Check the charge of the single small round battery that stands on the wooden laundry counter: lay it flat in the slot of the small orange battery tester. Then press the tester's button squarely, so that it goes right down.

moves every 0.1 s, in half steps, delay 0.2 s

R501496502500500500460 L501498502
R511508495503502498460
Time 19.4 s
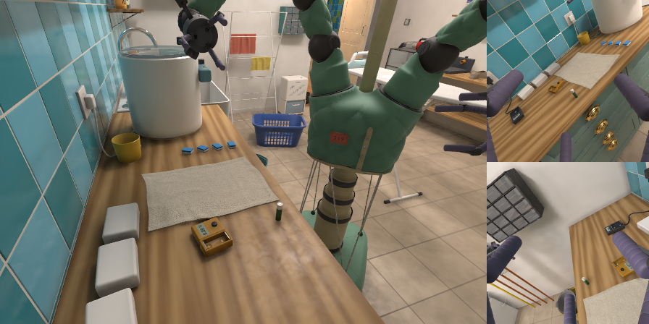C531 R479524412535515408407498464102e515464512 L597549371404513526526500596102e675476410

R525526487509506496460
R548554474518514490500
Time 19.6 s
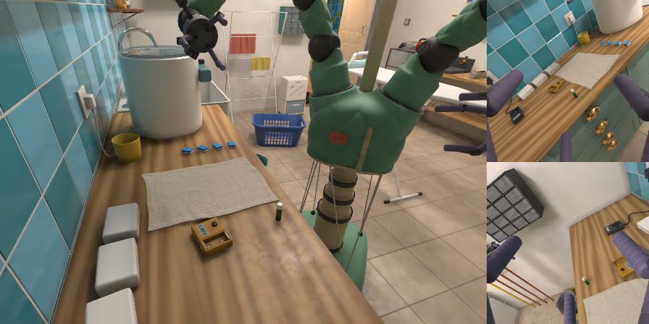C531 R479524412535516408407498464102e515464512 L597549371404513526526500596102e675476410

R566578466525520487460
R578596462530524484470
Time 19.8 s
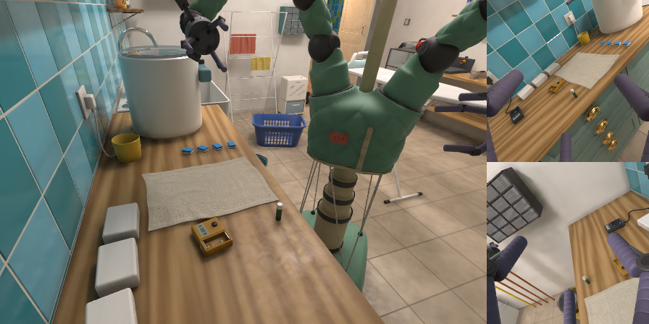C531 R482528410533518407406501467076e516464511 L597550371404513526526500596102e675476410

R584606463533524484500
R584612466533524484500
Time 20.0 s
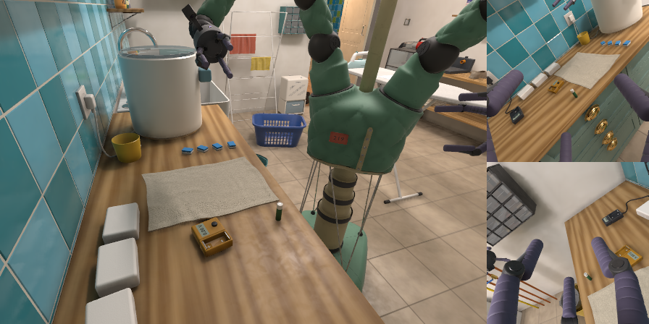C531 R488536407528524407404508474062e517463510 L597550371404513526526500596102e675476410

R582614467535524483500 L501496502
R580616468535526483500
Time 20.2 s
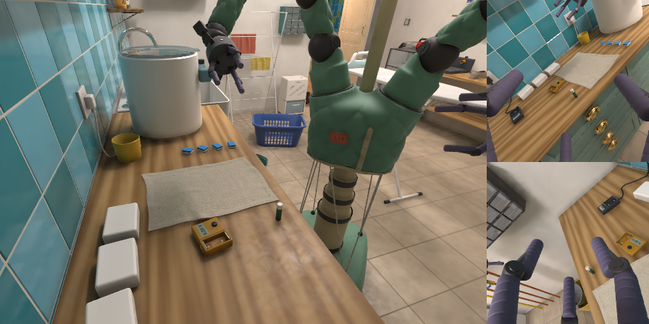C531 R494545403523531408403515481050e519463508 L597550371404513526526500596102e675476410

R579616466535526483500
R576618466535526483500
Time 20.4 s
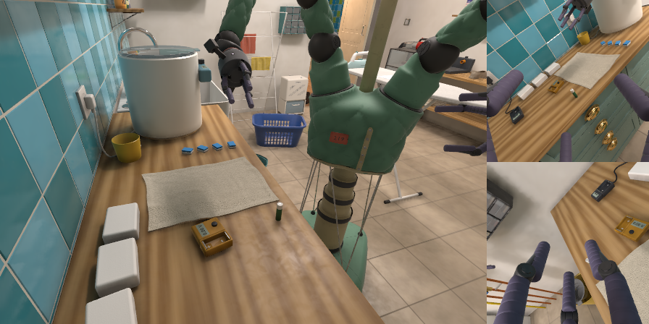C531 R501554400518539410403521490046e519464505 L597549371404513526526500596102e675476410

R573618461535526483500
R567618456535526483500
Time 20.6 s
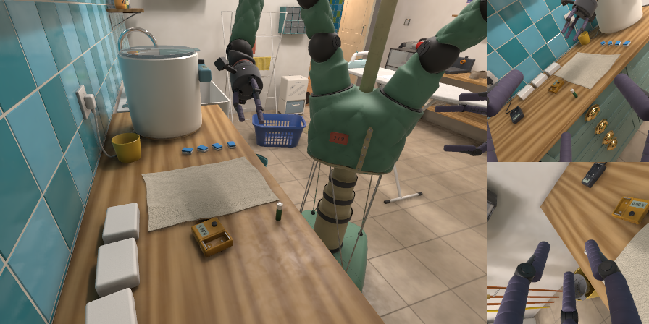C531 R507564397514547413404527499046e520467500 L597549371404513526526500596102e675476410

R559618449533524484500
R548608447531524485500
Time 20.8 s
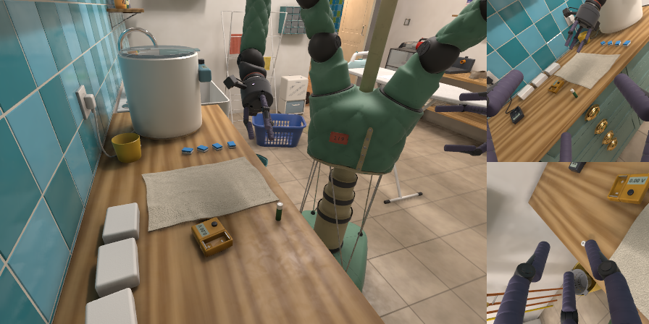C531 R513574394510554417405531509046e520470494 L597549371404513526526500596102e675476410

R535594446527520486500
R523570452520516491500
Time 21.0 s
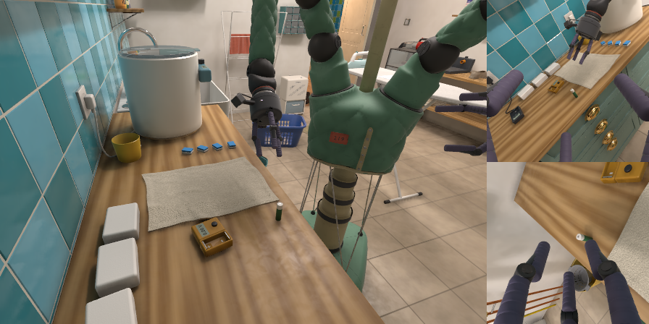C531 R517584389508562422408534518046e521475487 L597549371404513526526500596102e675476410

R512548462
R506526477
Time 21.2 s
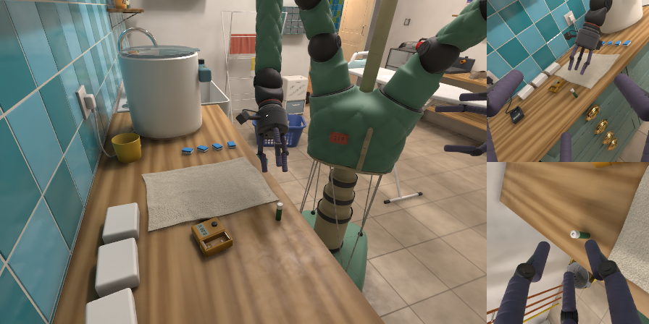C531 R519591385506567426410536525046e521479481 L597549370404513526526500596102e675476410

R502510489
hold
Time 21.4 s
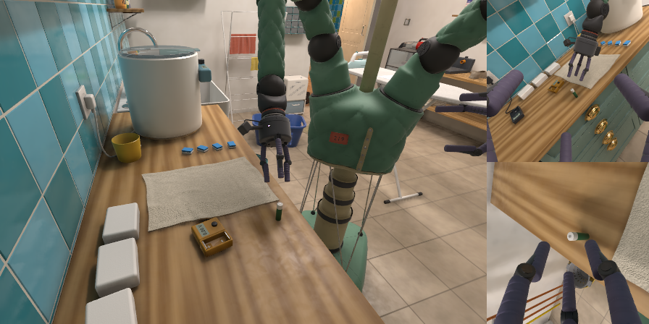C531 R520594382505568427411536527046e522482478 L597549370404513526526500596102e675476410

hold
hold
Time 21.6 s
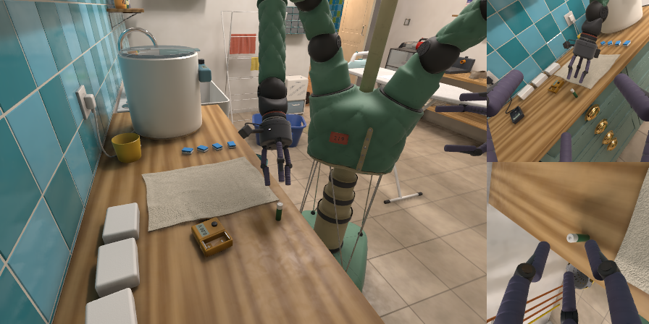C531 R520595381505568427411536527046e522482477 L597549371404513526526500596102e675476410

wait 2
R500494503
hold
R500494503
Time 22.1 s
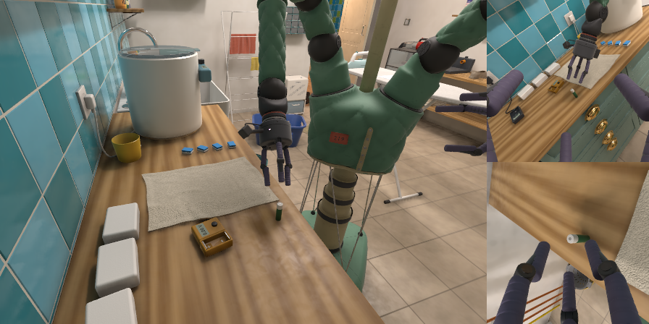C531 R520595381505568427411536527046e522482477 L597549371404513526526500596102e675476410

hold
R500496503
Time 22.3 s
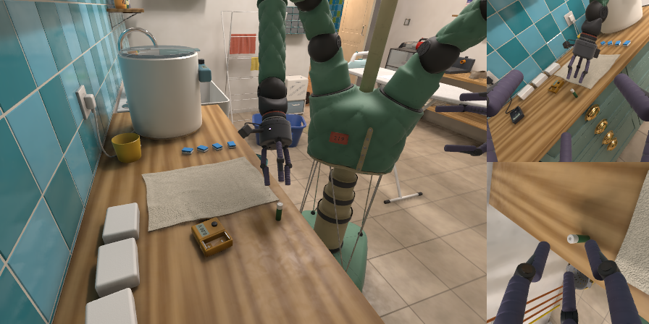C531 R520595381505568427411536528046e522482477 L597549371404513526526500596102e675476410

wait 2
R501508492
R502520479
R505534465
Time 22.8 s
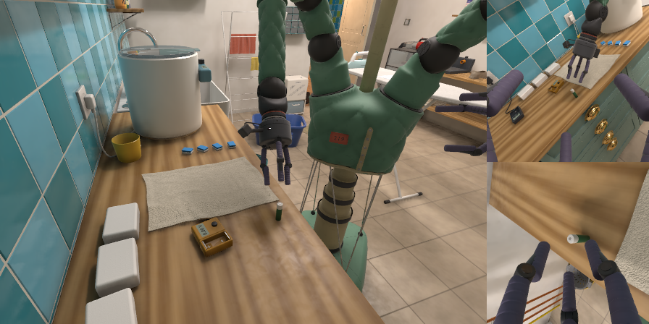C531 R520595381505568427411536528046e522482477 L597549371404513526526500596102e675476410

R503540459
R504538461
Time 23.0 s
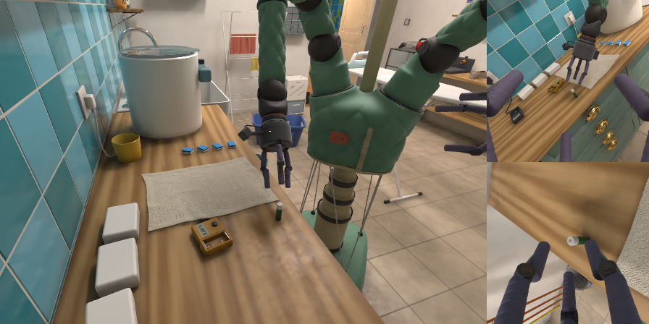C531 R520597378505568427411536527046e522485474 L597549371404513526526500596102e675476410

R503530466
R504520478
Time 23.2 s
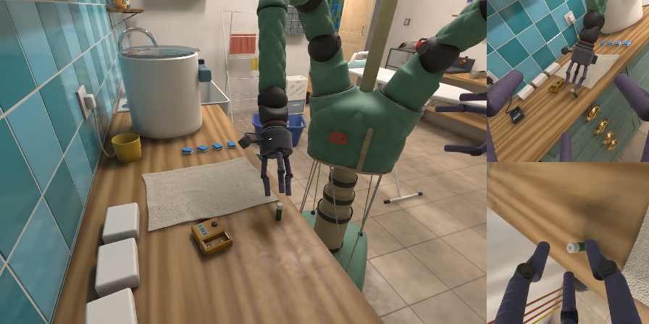C531 R520601375505568427411536528046e522489471 L597549370404513526526500596102e675476410

R501510487
R501504494
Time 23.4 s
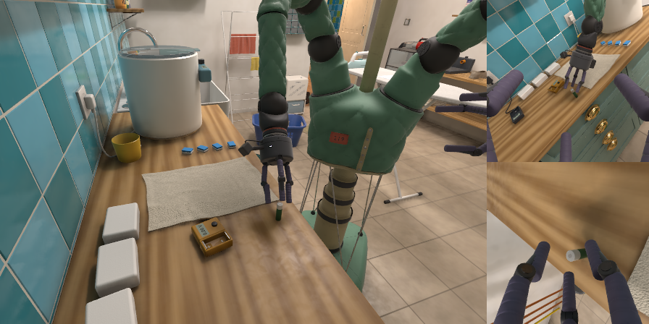C531 R521603372505568427411536527046e522491469 L597549370404513526526500596102e675476410

hold
hold
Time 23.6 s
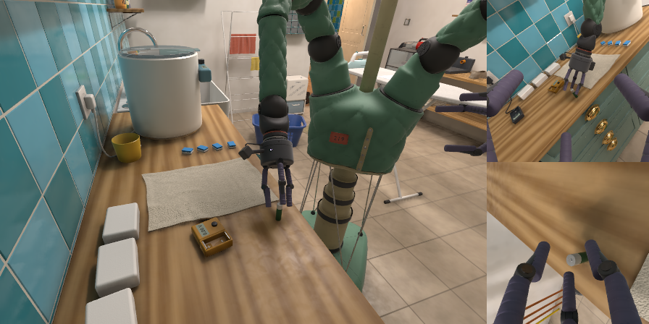C531 R521604371505568427411536527046e522492468 L597549371404513526526500596102e675476410

R500496503500500500469
R500496503
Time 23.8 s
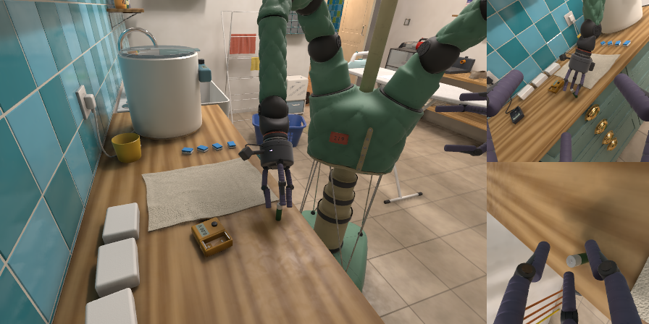C531 R521604371505568427411536527046e522492468 L597549371404513526526500596102e675476410

hold
hold
hold
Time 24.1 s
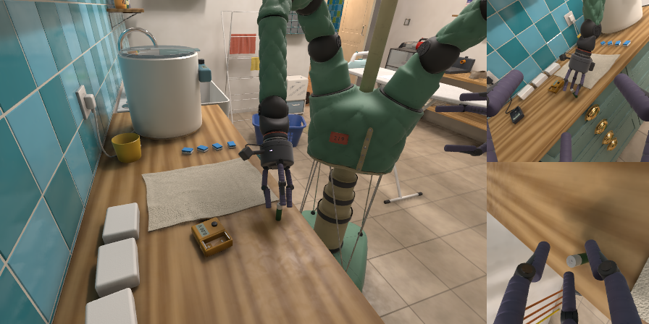C531 R521604371505568427411536527046e522492468 L597549371404513526526500596102e675476410

hold
R500498500
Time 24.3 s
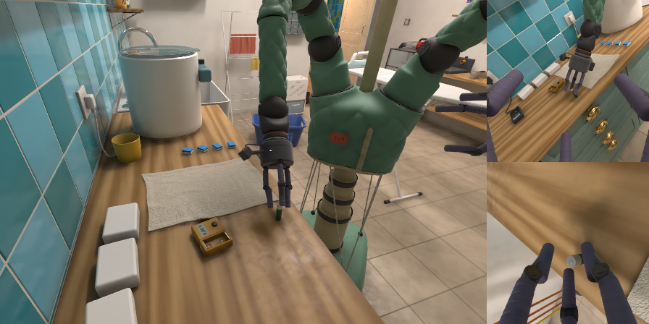C531 R521604371505568427411536527019e522492468 L597549371404513526526500596102e675476410

R502498489
R503500476500500500497
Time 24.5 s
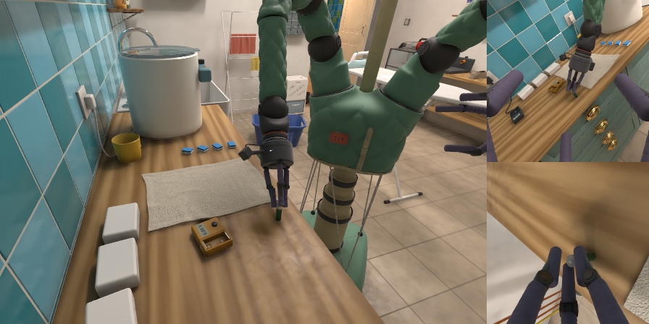C531 R521604371505568427411536527017e522492468 L597549371404513526526500596102e675476410

R503502466
R504506463
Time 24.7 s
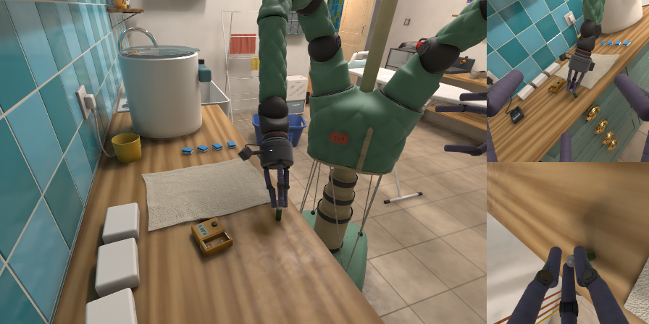C531 R521604370505568427411536527017e522493467 L597549371404513526526500596102e675476410

R505514465
R504520468
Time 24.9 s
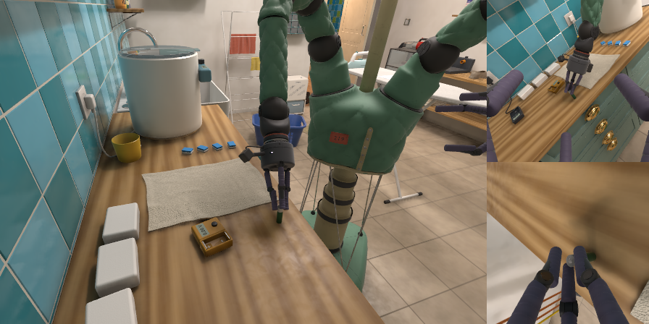C531 R521604367505568427411536527017e522494465 L597549371404513526526500596102e675476410

R505528472
R506532477502500499500
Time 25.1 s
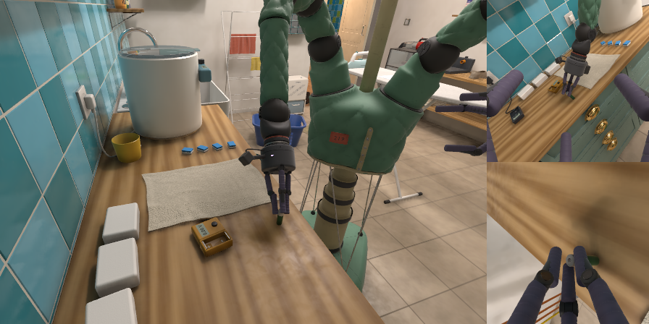C531 R521605364505568427411536527017e523495462 L597549371404513526526500596102e675476410

R505524482
R500504486
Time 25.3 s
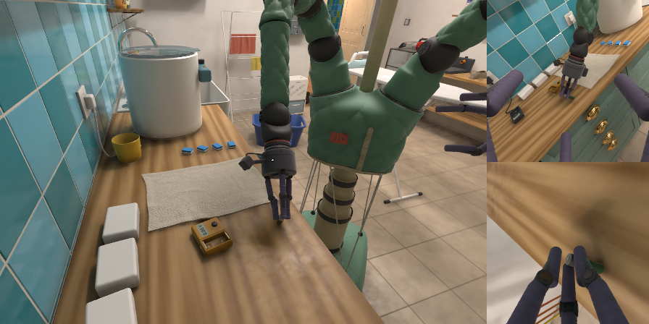C531 R521608361505568427411536527017e523498460 L597550370404513526526500596102e675476410

R497482492500504500500
R489464495500508500500
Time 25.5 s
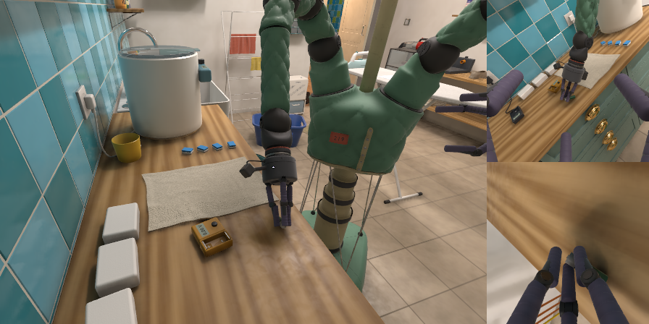C531 R522610359505569427411536528017e523500459 L597550370404513526526500596102e675476410

R479454495503518498500
R470450492507528495500
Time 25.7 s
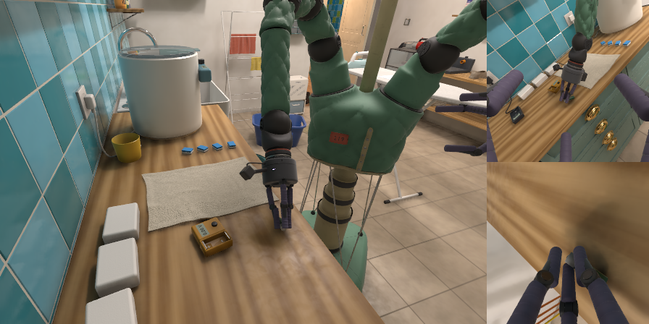C531 R521609359505569427411536529017e524499459 L597549371404513526526500596102e675476410

R464456491509534496500
R460462489509534496500e557538536
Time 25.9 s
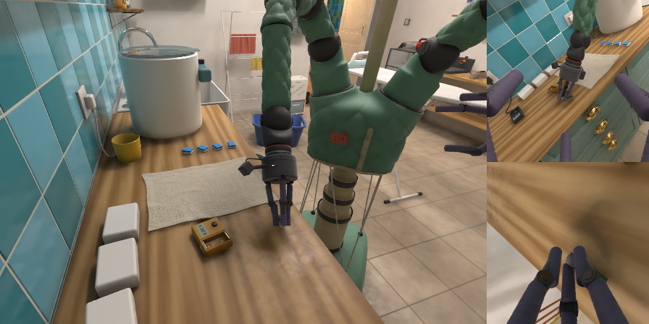C531 R519605358501569428413537533017e525497461 L597549371404513526526500596102e675476410

R461470490509534496500e557550533
R453474489510536493500e545556515
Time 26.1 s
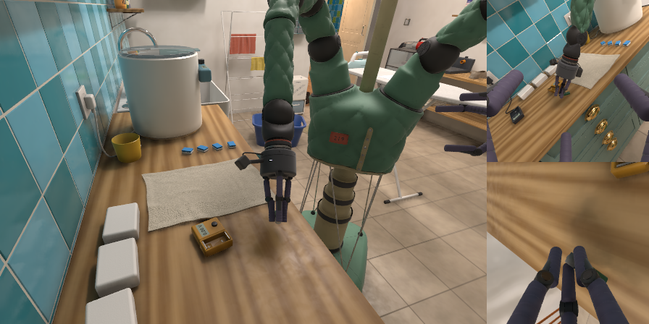C531 R516602357495571430417537543017e530499464 L597549370404513526526500596102e675476410

R442476487511542495500e537554501
R432478484513546494500e527552486
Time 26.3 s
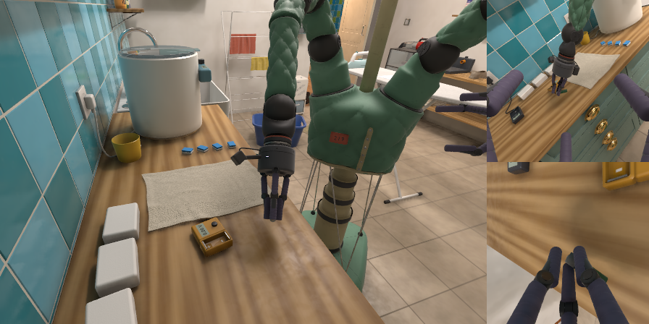C531 R513600356490573432422537551017e534503466 L597549371404513526526500596102e675476410

R429480482513548494500
R427486480513550494500
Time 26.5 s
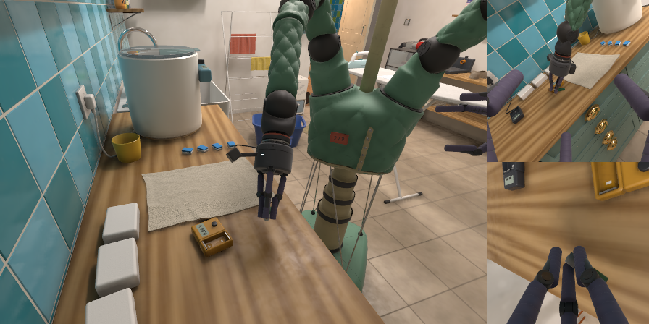C531 R508598355484575436429536561017e537507466 L597549371404513526526500596102e675476410

R427490480513550494500
R429496482514550495500
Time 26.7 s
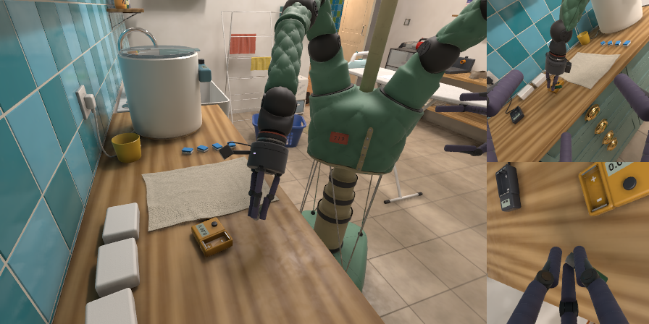C531 R503597353477578442439535571017e537510463 L597549371404513526526500596102e675476410

R429500482514550495500e489538432
R430506481514548495500e483536427
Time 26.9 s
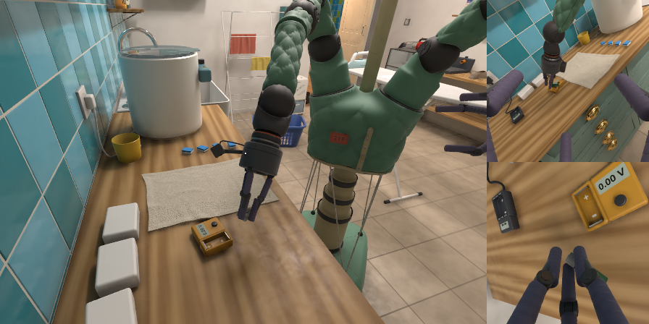C531 R497596351471581449451534580017e538514459 L597549371404513526526500596102e675476410

R430512481511548495500e479544422
R438518485511544495500e482548429
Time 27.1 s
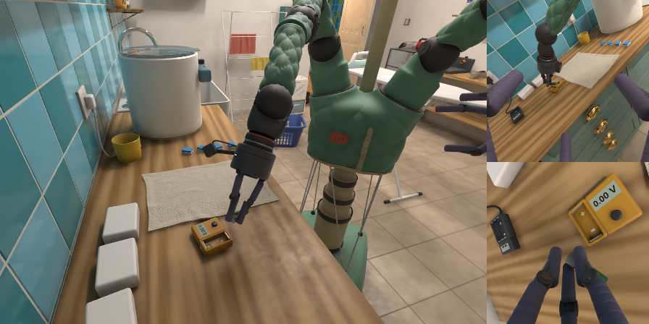C531 R491597349466583456463531588017e536516453 L597549371404513526526500597102e675476410

R450522488509540496500e487550436
R467522494508530497500e489542446
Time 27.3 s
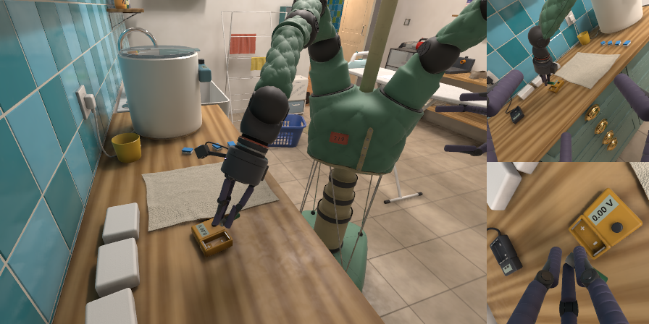C531 R485598348462585464476528593017e535520447 L597549370404513526526500597102e675476410

R480522499504518499500e493532466
R488516501e495524479
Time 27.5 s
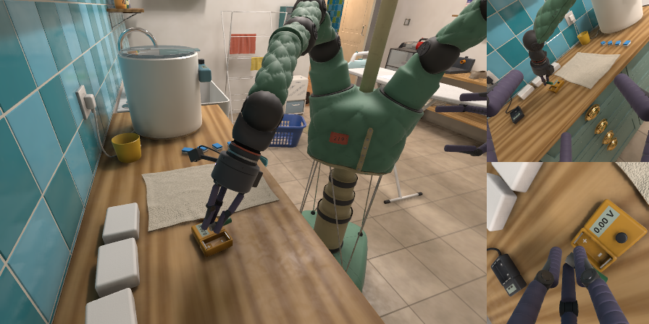C531 R481600346460587471487526596017e534523443 L597549370404513526526500597102e675476410

hold
R498502504
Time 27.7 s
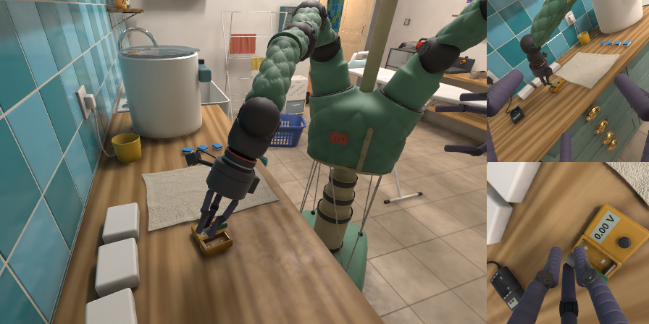C531 R479602346459587474492524597017e533524441 L597549370404513526526500597102e675476410

hold
hold
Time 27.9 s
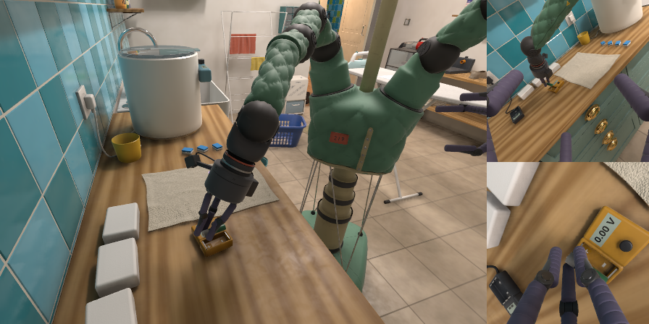C531 R479603346459587475492524597017e533525441 L597549371404513526526500596102e675476410

hold
hold
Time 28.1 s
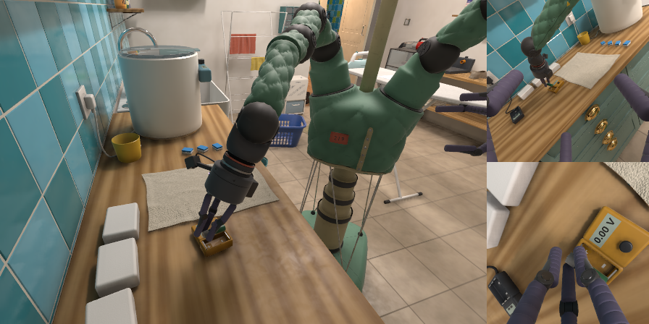C531 R479603346458587474492524597017e533525441 L597549371404513526526500596102e675476410

R502508503498500501500
R505518504
R506524505498498504500
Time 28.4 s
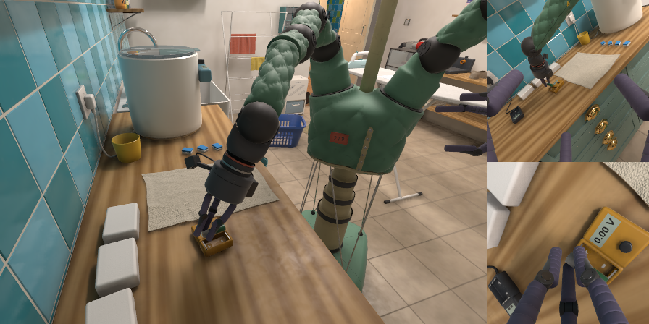C531 R479603346458587474492525597017e533525441 L597549370404513526526500596102e675476410

R503522505
R501514504
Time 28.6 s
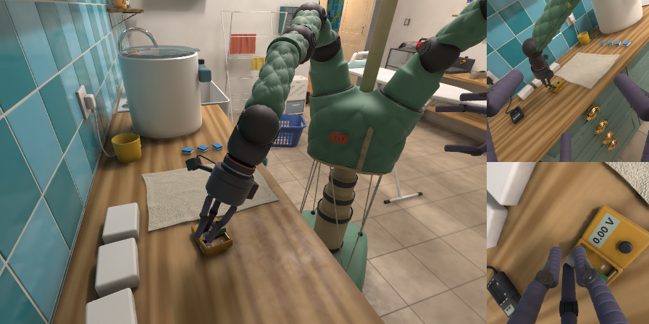C531 R480606346458587474492525597017e533526441 L597549371404513526526500596102e675476410

R501508504
R503504505
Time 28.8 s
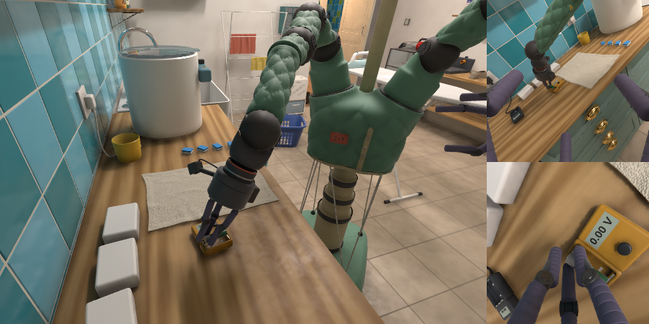C531 R480607346457586473491525596017e533527441 L597549370404513526526500596102e675476410

R505500507
R506498508
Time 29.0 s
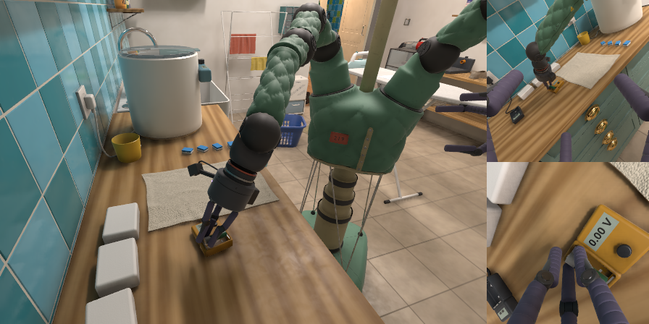C531 R480608346457586473491525596017e533527441 L597549370404513526526500596102e675476410

R507496507500500500507
hold
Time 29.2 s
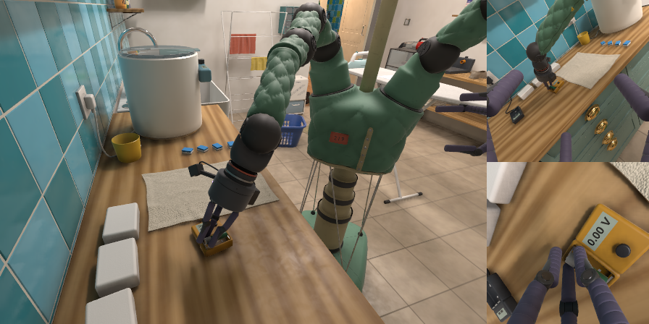C531 R480608347457586473491525596017e533527442 L597549370404513526526500596102e675476410

R502496503
hold
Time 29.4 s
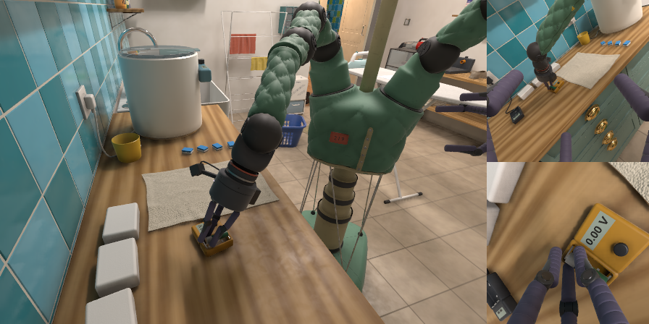C531 R481608347457586473491525596018e534526442 L597549371404513526526500596102e675476410

hold
R500486507502498496500
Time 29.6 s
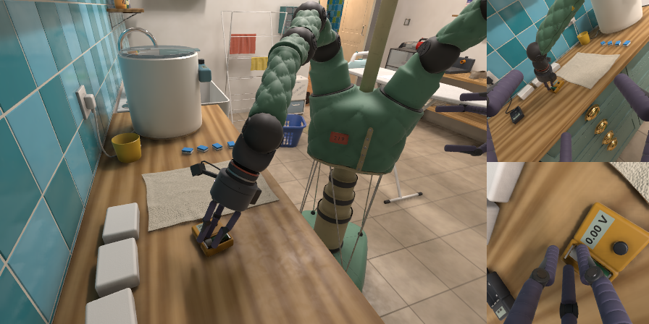C531 R481608347457586473491525596024e534526442 L597549371404513526526500596102e675476410

R501476512506494491476
R499466523513486484500
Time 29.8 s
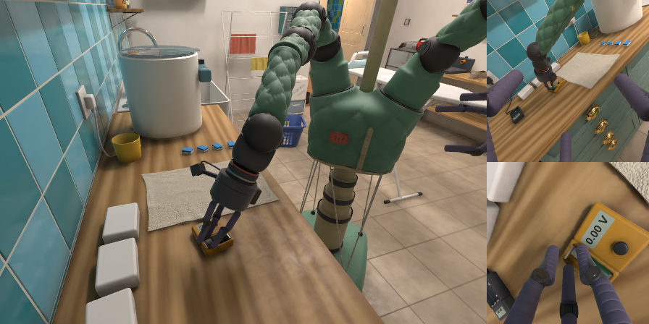C531 R481608347457587474490525596024e534526442 L597549370404513526526500596102e675476410

R500466534518480477500
R502474548522474472500
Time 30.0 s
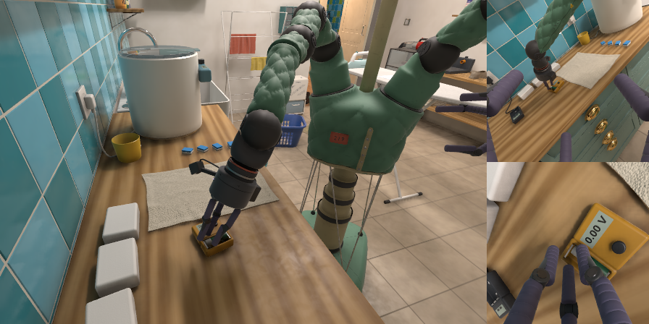C531 R481606348461589475489523597024e532523442 L597549370404513526526500596102e675476410

R504484554524474471500
R502492552522476472500
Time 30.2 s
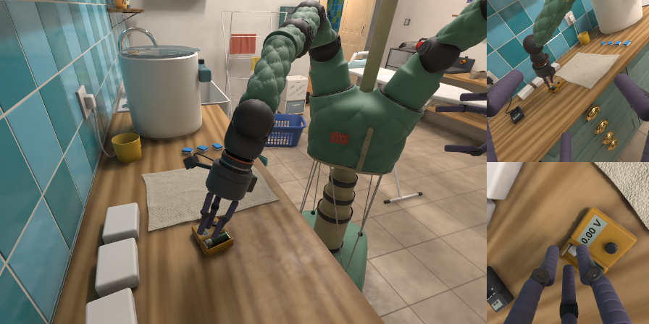C531 R481604351469592478484518597019e529520443 L597549371404513526526500596102e675476410

R501498543518480477500
R502504530513484481500
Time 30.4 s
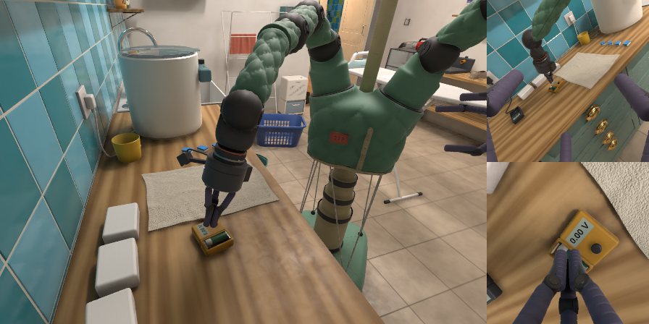C531 R481603355478596482478513597002e526518444 L597549371404513526526500596102e675476410

R502506520508488487500
R502504513504494492500
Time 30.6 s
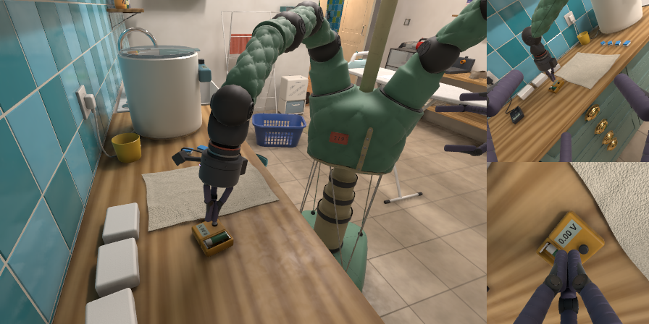C531 R481603358484598485473510596002e525518444 L597549371404513526526500596102e675476410

hold
R501498504502500499500
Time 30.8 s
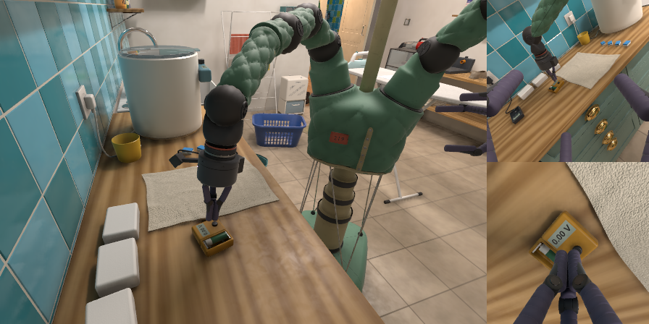C531 R481604359488598487471509595002e524519444 L597549370404513526526500596102e675476410

hold
hold
